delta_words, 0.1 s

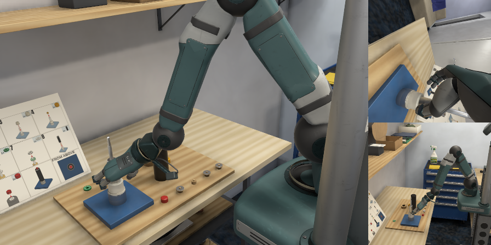R -211 539 794, -29 75 59, -90 1 -44, 58, tips 15 10 124, 21 83 126, 4 83 125. Base. Camera 665, -2 43 90, 100 5 0

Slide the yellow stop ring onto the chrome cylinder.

R right 5 up 13 near 11 ccw 1 open 1t500500500i500500500m500501500 B500500500
